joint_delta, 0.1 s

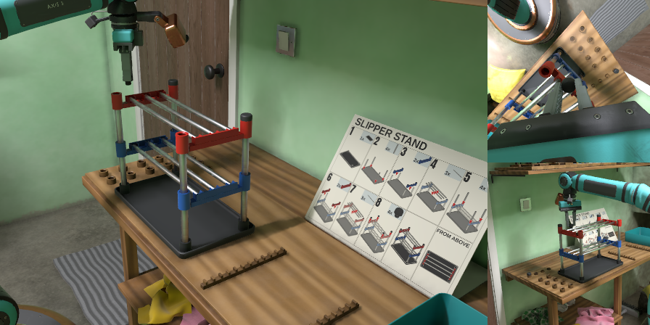R joints -33 -11 92 0 100 41, 454 252 340, 0 -1 -100, 15 99 -1, 24. Base. Camera 428 -1048 671, 23 88 -41, 97 -25 2

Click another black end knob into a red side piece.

R523461526507510478476
